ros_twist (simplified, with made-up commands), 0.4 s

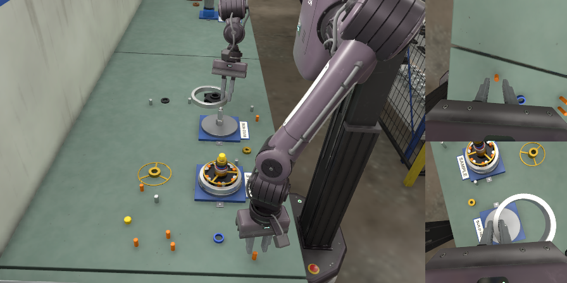R 341 -6 150, 6 37 -93, 99 -16 0, 12. L 255 506 48, 0 0 -100, 98 21 0, 27. Base. Camera 377 1003 762, 0 -78 -62, -100 -4 5

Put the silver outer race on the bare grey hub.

right_twist: {linear: {x: -0.087, y: -0.024, z: -0.166}, angular: {x: 0.00, y: 0.00, z: 0.00}}
right_gripper: {position: 0.000}
left_twist: {linear: {x: 0.000, y: 0.000, z: 0.001}, angular: {x: 0.00, y: 0.00, z: 0.00}}
left_gripper: {position: 0.027}
cmd_vel: {linear: {x: 0.000, y: 0.000}, angular: {z: 0.000}}
